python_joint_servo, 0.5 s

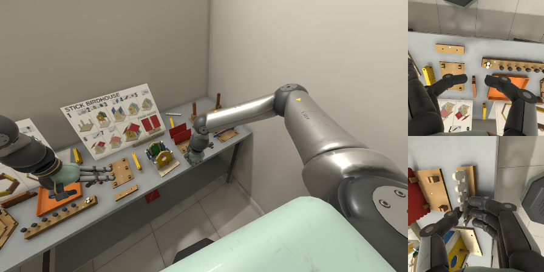R joints 84 36 -110 104 -56 -26 -37, 551 -146 25, 33 6 -94, -93 -17 -33, 12, tips 0 -33 145, 23 -2 139, 0 -3 139, -23 -2 139. L joints 114 51 -122 111 -73 9 68, 492 291 163, 0 0 -100, -18 98 0, 28, tips 0 24 129, 23 -103 129, 0 -22 130, -23 -101 131. Torso joints 736. Base. Camera 128 -31 682, 62 -27 -74, -39 -92 0
right.servo_j([1.467, 0.629, -1.922, 1.821, -0.979, -0.460, -0.647])
right.gripper.move(0.012)
right.move_thumb(0.000, -0.033, 0.145)
right.move_index(0.023, -0.002, 0.139)
right.move_middle(0.000, -0.003, 0.139)
right.move_ring(-0.023, -0.002, 0.139)
left.servo_j([1.982, 0.886, -2.122, 1.942, -1.266, 0.153, 1.195])
left.gripper.move(0.028)
left.move_thumb(0.000, 0.024, 0.129)
left.move_index(0.023, -0.103, 0.129)
left.move_middle(0.000, -0.022, 0.130)
left.move_ring(-0.023, -0.101, 0.131)
torso.move(0.736)
base.move(0.000, 0.000, 0.000)

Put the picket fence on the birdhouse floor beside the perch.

right.servo_j([1.468, 0.630, -1.922, 1.822, -0.979, -0.460, -0.647])
right.gripper.move(0.000)
right.move_thumb(0.000, -0.019, 0.145)
right.move_index(0.023, -0.011, 0.133)
right.move_middle(0.000, -0.011, 0.133)
right.move_ring(-0.023, -0.010, 0.134)
left.move_index(0.023, -0.102, 0.130)
left.move_middle(0.000, -0.021, 0.130)
left.move_ring(-0.023, -0.104, 0.128)
